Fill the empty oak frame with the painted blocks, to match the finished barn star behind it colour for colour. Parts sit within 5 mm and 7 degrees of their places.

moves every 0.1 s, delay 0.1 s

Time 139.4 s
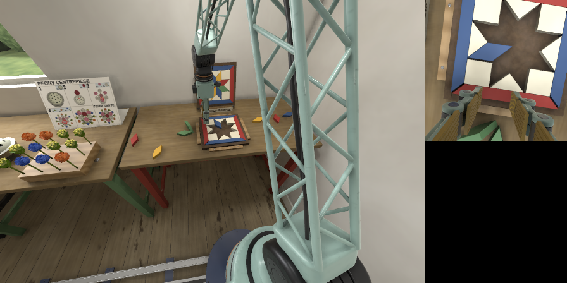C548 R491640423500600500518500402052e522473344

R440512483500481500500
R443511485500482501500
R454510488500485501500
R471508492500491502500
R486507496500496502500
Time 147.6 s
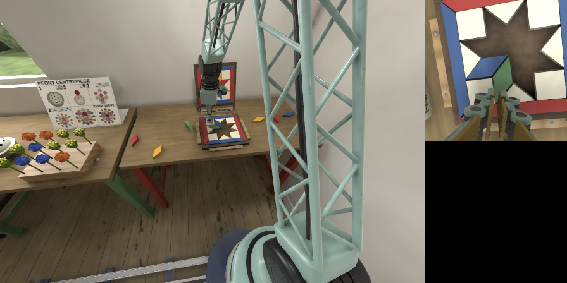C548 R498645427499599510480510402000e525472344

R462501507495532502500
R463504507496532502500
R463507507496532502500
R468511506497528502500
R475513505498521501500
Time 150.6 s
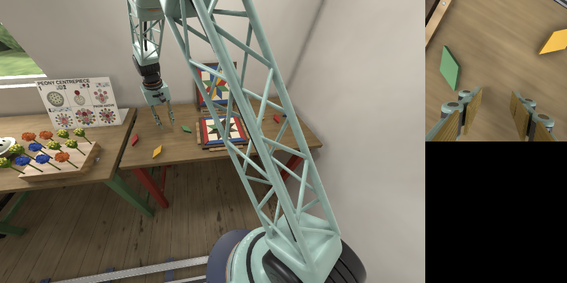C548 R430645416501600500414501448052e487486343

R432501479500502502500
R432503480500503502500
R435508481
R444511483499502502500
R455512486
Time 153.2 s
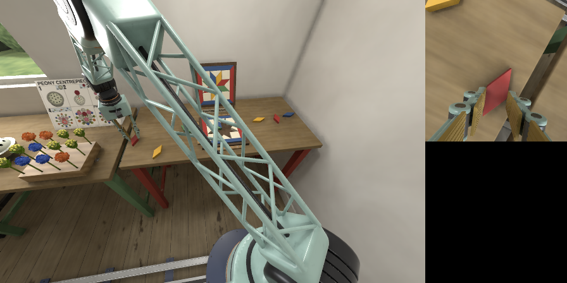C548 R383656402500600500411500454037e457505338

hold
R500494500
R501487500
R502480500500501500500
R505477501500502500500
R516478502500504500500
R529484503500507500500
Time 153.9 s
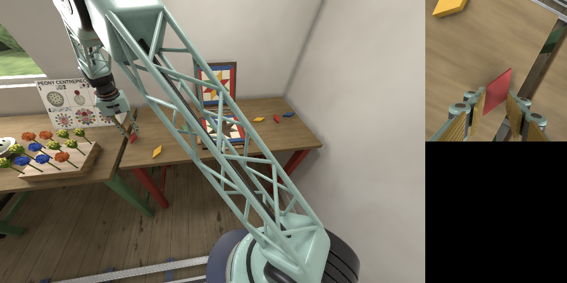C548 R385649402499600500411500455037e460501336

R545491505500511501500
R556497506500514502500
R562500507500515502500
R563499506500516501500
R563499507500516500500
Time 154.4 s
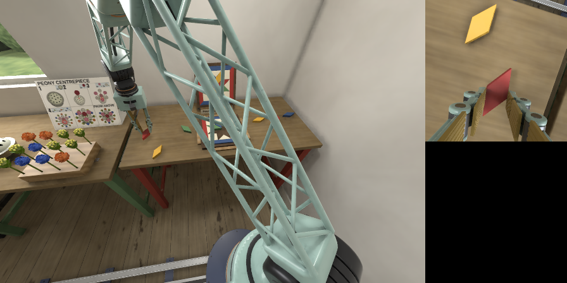C548 R409645405495600502403496475037e476487335

R563499507500516500500
R564500507500516500500
R564500507500516500500
R564500507500516500500
R563500507500516500500
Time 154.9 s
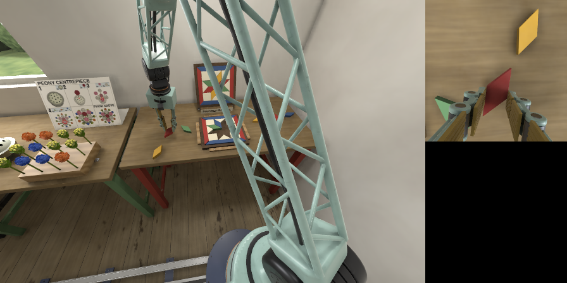C548 R444645408492600505401492505037e497476336

R563499507500515500500
R563500507499515501500
R564500507499516501500
R564500507499516501500
R562501507500516501500
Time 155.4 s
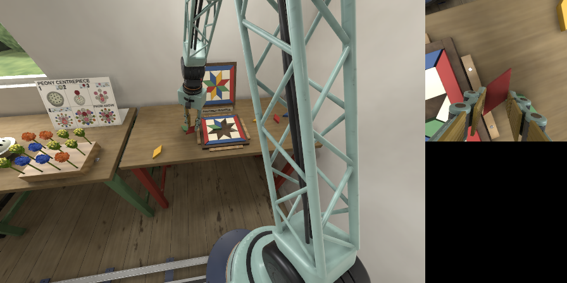C548 R478645412489599507407487534037e518469337

R560503507499515501500
R553505505499513500500
R542507505499511499500
R526506503500507499500
R513505502500503499500
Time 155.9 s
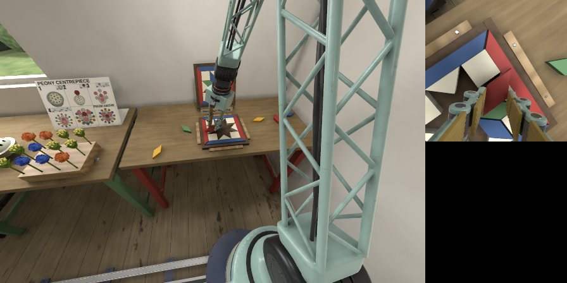C548 R508646415486599509420483557037e535467340

R504503501500501498500
hold
hold
hold
R500501500
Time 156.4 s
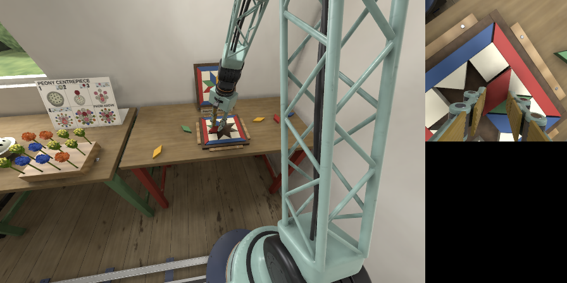C548 R511648416488599510421485560037e536468341

R501504500
R501508500
R500510500
R500510500501500500500
R500509500
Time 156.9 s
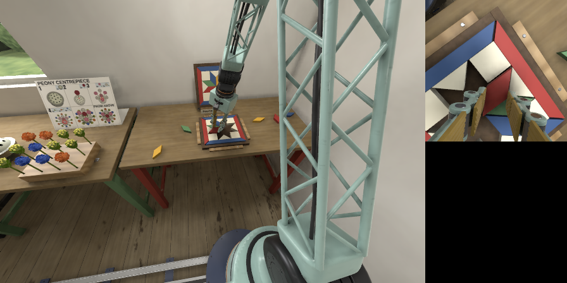C548 R511651416488599509421485560037e536469343

R499507500
R499504500
hold
R500500500500500501510
R500500500500500501506
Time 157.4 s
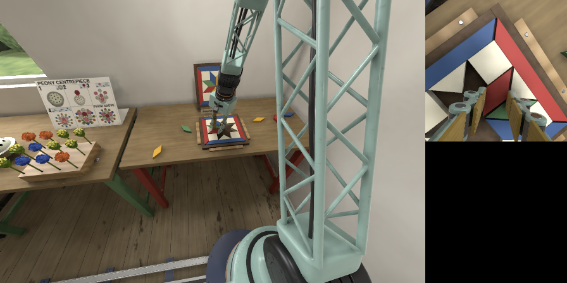C548 R511654416488599510421484560037e535471345

hold
hold
hold
R498500501
R497500502
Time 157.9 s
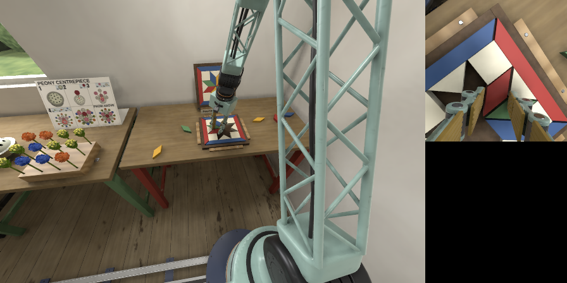C548 R511654416487599510421483560044e535471345

R497500502
hold
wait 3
R501499499
R501495499
R500489500500500500508
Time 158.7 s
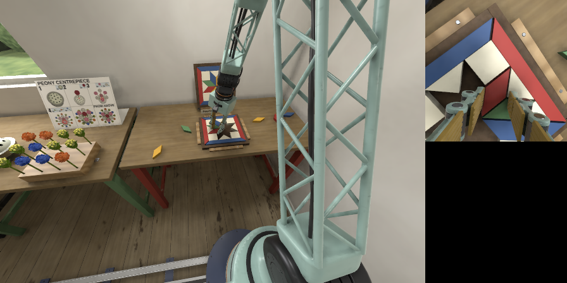C548 R510654416487599510421484560044e535471345

R496484499
R490482497500498499500
R478487492500494498500
R465493485499491497500
R453499479499488497500
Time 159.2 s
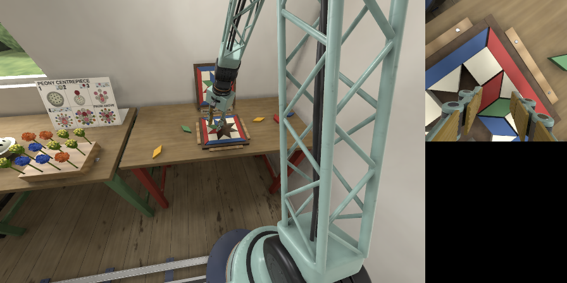C548 R505646414488599510419484556052e533467339

R444499475500486497500
R440500474499485497500
R440500473499484497500
R440501473498484497500
R440501472498484498500
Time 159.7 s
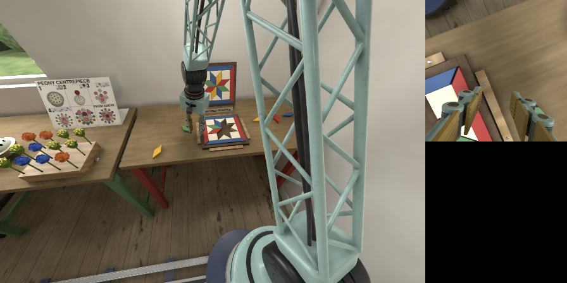C548 R477646401493600507406491534052e514467332

R439501473498484499500
R441500473497485499500
R440503473497485499500
R442507474497485499500
R450511477497487500500
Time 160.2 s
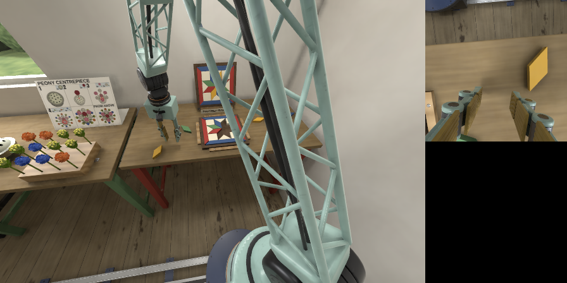C548 R444646387499600503400499506052e494471326

R460512482498490500500
R475512489498493501500
R488509494
R496504499499499503500
hold
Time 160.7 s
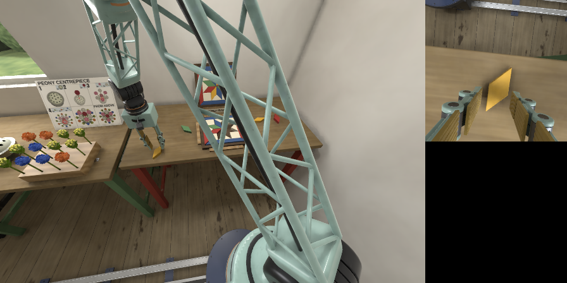C548 R426652378502600501401502489052e480478324

hold
hold
R500505500
R500510500
R500512500
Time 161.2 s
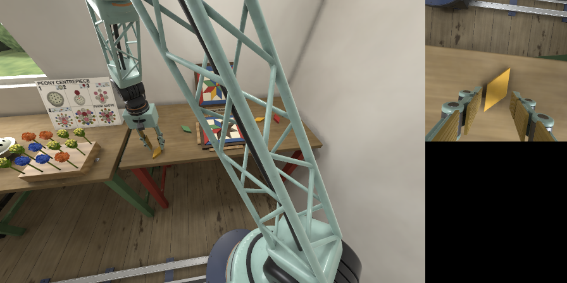C548 R426652378500600500401500489052e481478325

R500510500
R500506500
R500503500
hold
R500501500500500500460
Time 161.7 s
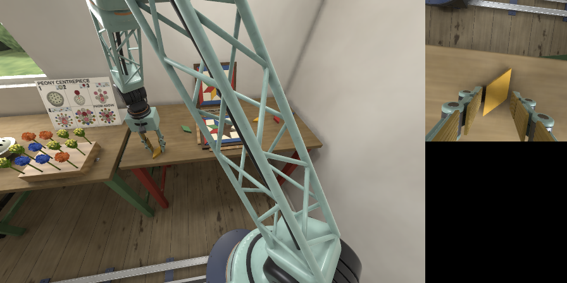C548 R426657378500600500401500489052e479480327

R500500500500500500460
R500500500500500500460
R500500500500500500460
hold
hold
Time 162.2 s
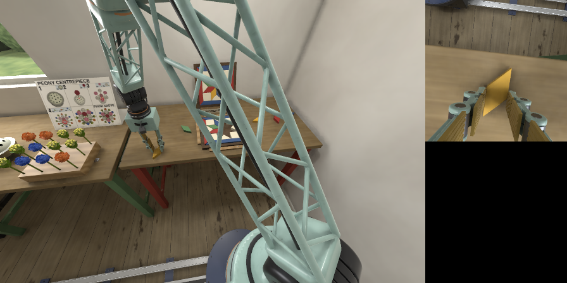C548 R426657378500600500401500489037e479480327

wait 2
R500494500
R501487500
R502479500
R505477501
R515478505
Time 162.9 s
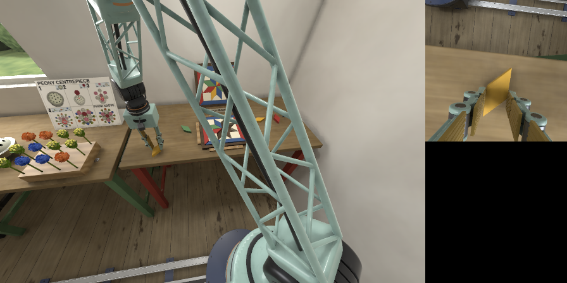C548 R427650378499600500401499489037e481477325

R526484510499500501500
R540492515499500502500
R551498518499499503500
R557500521499499503500
R558499521500500502500
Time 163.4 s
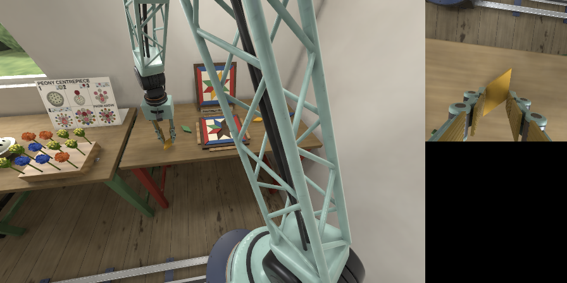C548 R446645386495600499401495488037e495470325

R558500521500500501500
R558500520500500501500
R558500520500500501500
R558500520500500501500
R558500521500499501500
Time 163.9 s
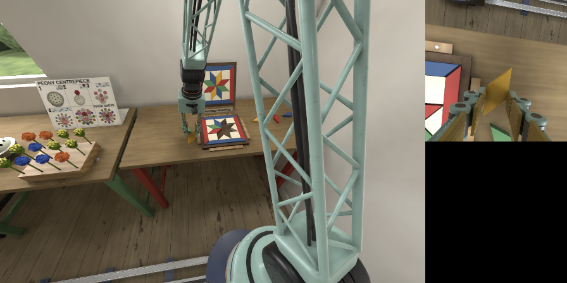C548 R478645397488599498401488488037e516467333

R559501521500499501500
R558502520500500501500
R556504519500500501500
R549506517500500501500
R539507514
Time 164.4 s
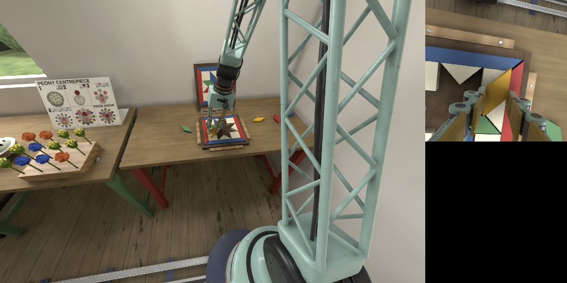C548 R508645408482598498403482487037e536467340

R524506509500500499500
R511504505
R503503502
hold
hold
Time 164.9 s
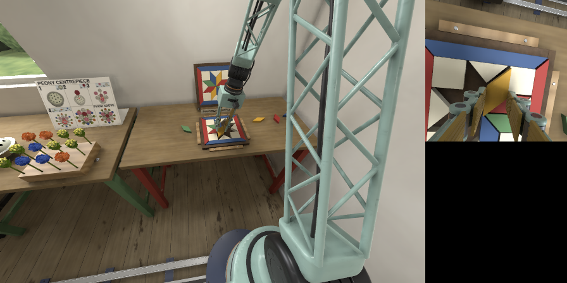C548 R518648411482598497403482487037e543469345

hold
R500501500
R500504500500501501500
R500508500
R500511500
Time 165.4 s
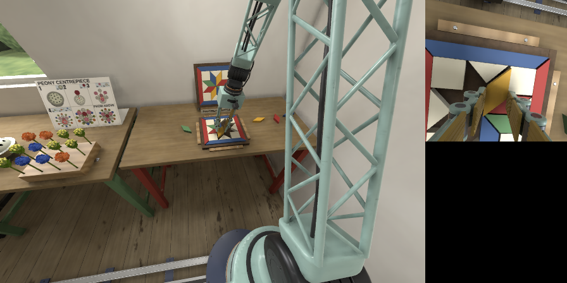C548 R518649411482598498403482488037e542470345

R500511500
R500509500
R500506499
R500503499
R500501500
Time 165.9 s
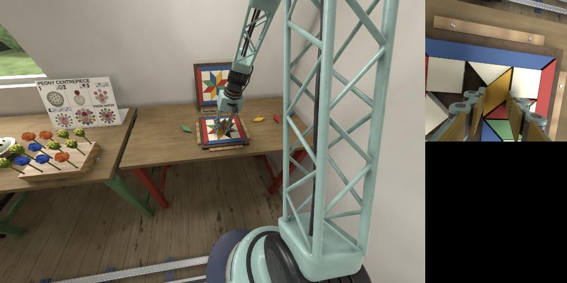C548 R518654411481598498403481488037e542472348

R500501500500500500510
R500501500500500500506
R500501500
hold
hold
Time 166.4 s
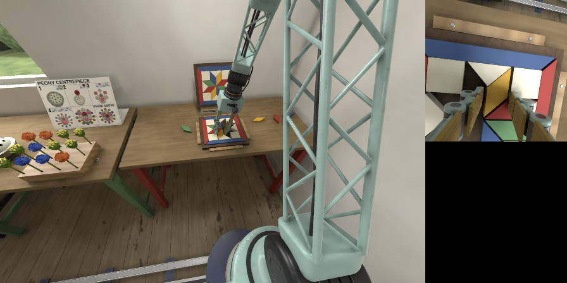C548 R518654411481598498403481488044e542472349

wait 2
R498500500
R496500500
R496500499
R498500499
R499500500
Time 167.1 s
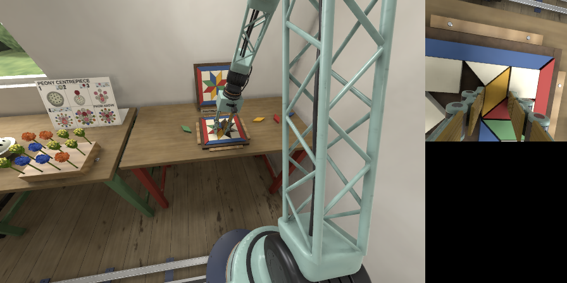C548 R516654411482598498403481488044e541472349

hold
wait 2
R501500500
R502499500
R502494500
R501488500500500500508
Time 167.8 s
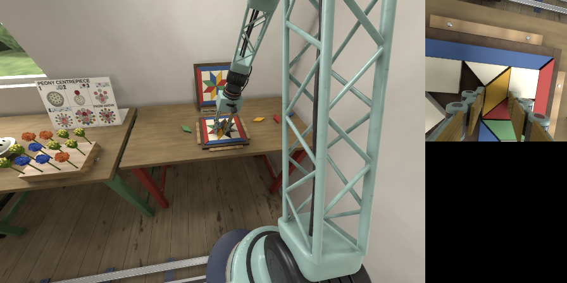C548 R517654411481598498403481488044e541472348

R503483501
R507482504500502499500
R521487509499505499500
R535493515498508498500
R550498521498511498500
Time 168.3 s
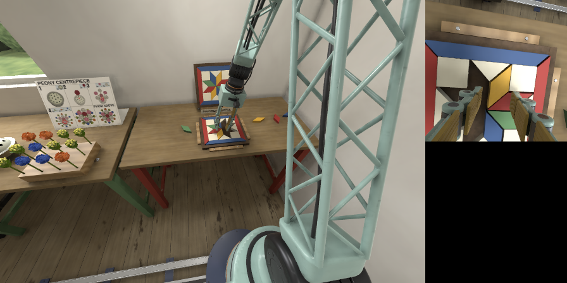C548 R521646413482598498402482491052e545469344

R558500523498513497500
R563500525498514497500
R562501526498514496500
R563501526499514495500
R563501526499514495500
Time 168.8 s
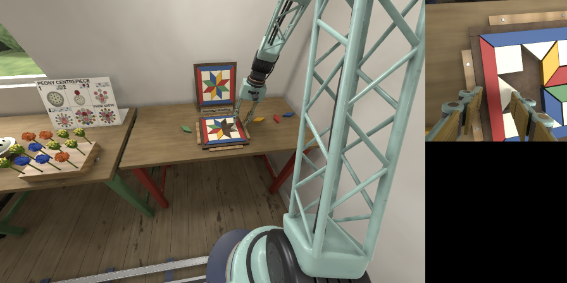C548 R551645425485599498402485515052e560473350

R564501525499514495500
R564501526500514495500
R563501526500514495500
R563501526500514495500
R563501526500514494500
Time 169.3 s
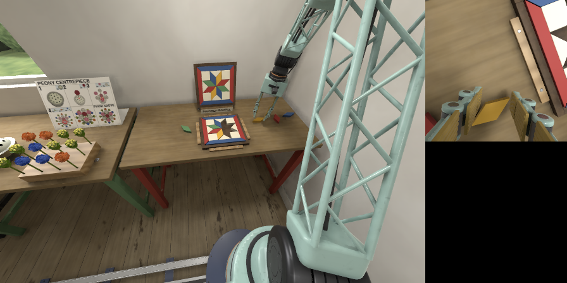C548 R585645439489599498409491540052e577480357

R563501526500514494500
R562501526501514495500
R563502526501514495500
R563504525501514495500
R560508525501514495500
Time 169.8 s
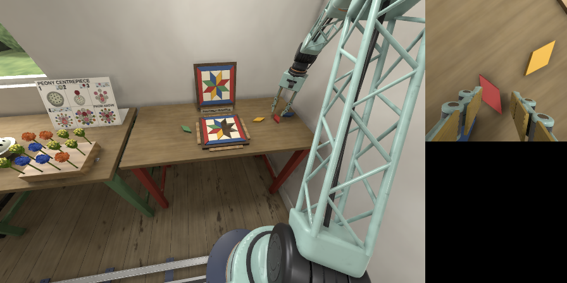C548 R619645453494600498422497563052e593491364

R552511522502512495500
R542513518502509496500
R526512511502506497500
R513509506502503497500
R504504503
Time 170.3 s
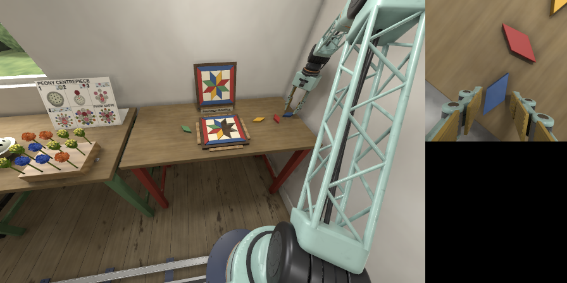C548 R644651463497600499436499577052e606504371

R500502501501500498500
hold
hold
R500505502
R500510502500499500500
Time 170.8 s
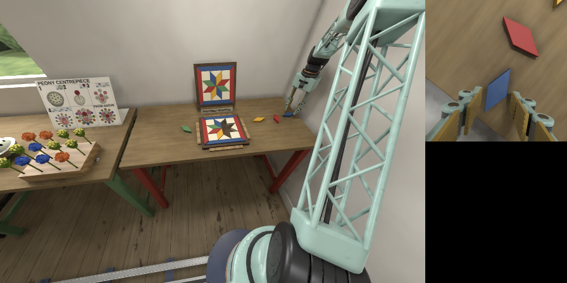C548 R645652463500600500437500577052e606504371

R500512501
R500510500
R500506500
hold
hold
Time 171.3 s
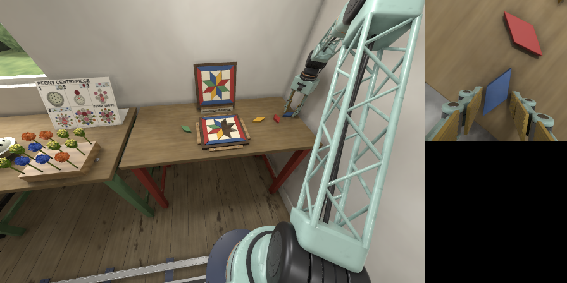C548 R645657464500600500436500577052e607507373

R500500500500500500460
R500501500500500500460
R500500500500500500460
hold
R500500500500500500460
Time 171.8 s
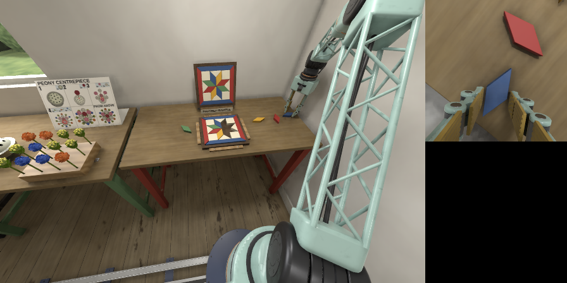C548 R645657464500600500436500577040e607507373

hold
hold
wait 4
R500494501
R500487500
R498479499500499500500
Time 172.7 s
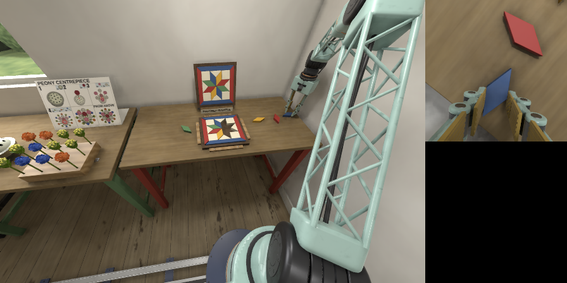C548 R645656464500600500436500577037e607507373

R495476498500498500500
R485478493499494500500
R473484488498488501500
R458492483498482501500
R448497478498478502500
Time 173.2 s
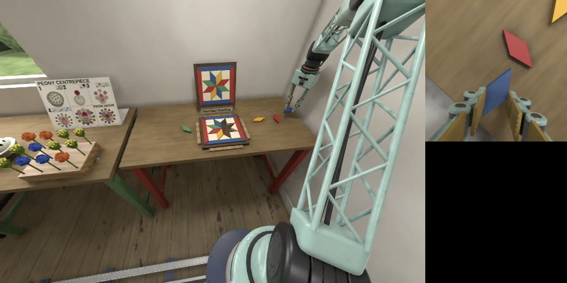C548 R639645461500600500429500570037e602498368

R441499475497476502500
R441500474497475503500
R440500475497474504500
R440500475497474505500
R440500474497475505500
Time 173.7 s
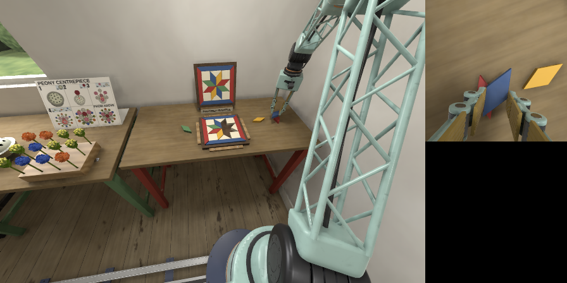C548 R609645448499600498405499531037e585486361

R440500474497475505500
R440500474497475505500
R440500475497475505500
R440500474498474505500
R440500474498474506500
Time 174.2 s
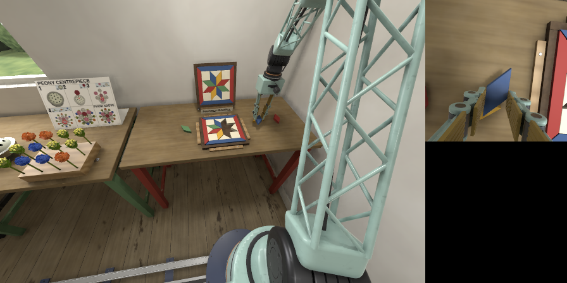C548 R576645434496600493401495484037e569478356

R440499474498475506500
R440500475498475506500
R440501475498475507500
R443503476499476507500
R451506479499479506500
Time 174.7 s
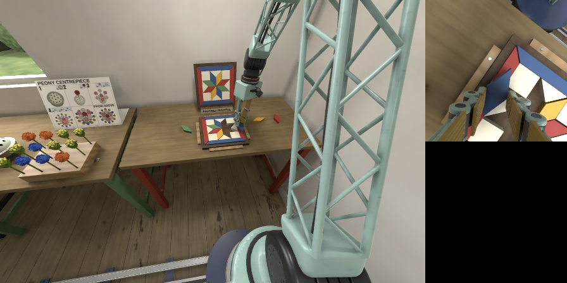C548 R544645420493599489421488440037e552473351

R460507484499484505500
R475506490499490504500
R488504495499495504500
R496502499
hold
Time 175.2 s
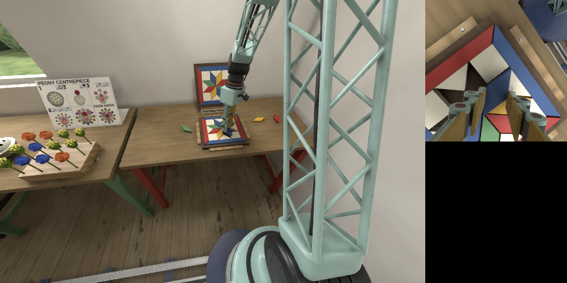C548 R526647413491599487440484422037e543473349

hold
hold
R500502501
R500505501
R500508501
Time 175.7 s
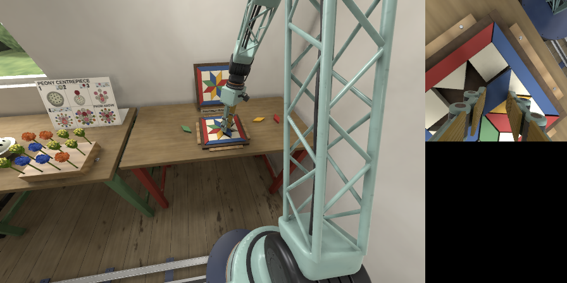C548 R525648413489598486440482422037e544473350

R500510500
R500510499
R500509499
R500506500
R500504500
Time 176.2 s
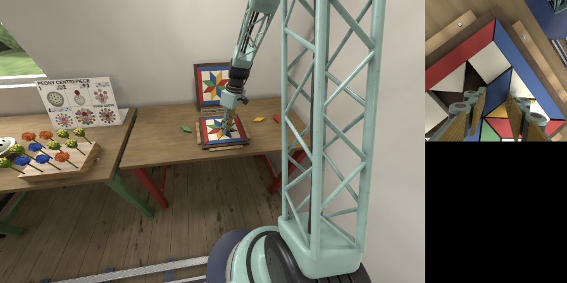C548 R525653413489598486440482422037e543476353

hold
R500501499500500500510
R500501499500500500506
hold
R500500500
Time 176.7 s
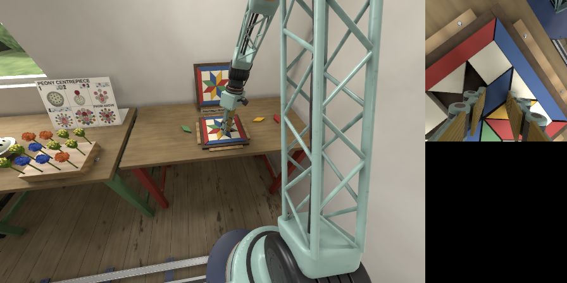C548 R525654413489598486440482422043e543476354

hold
R499500498
R498500497
R498500497
hold
R499500499
